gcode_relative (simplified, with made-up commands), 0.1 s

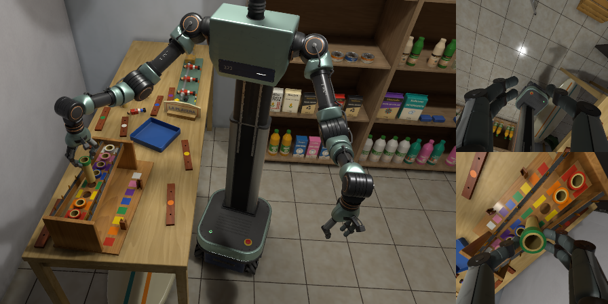R 572 -496 300, 0 0 -100, 87 -49 0, 34, tips 0 -26 145, 12 26 147, -12 25 147. L 590 454 291, 0 1 -100, 58 -82 -1, 45, tips 0 31 145, 12 -30 146, -12 -31 147. Base. Camera 1367 258 1260, -72 -18 -67, -29 96 5

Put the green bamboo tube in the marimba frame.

T1 G91 G1 X-0.1 Y-0.3 Z-1.8 A0.0 B0.0 C0.0 S19.0
T2 G91 G1 X-0.4 Y-0.4 Z0.4 A0.0 B0.0 C0.0 S44.8
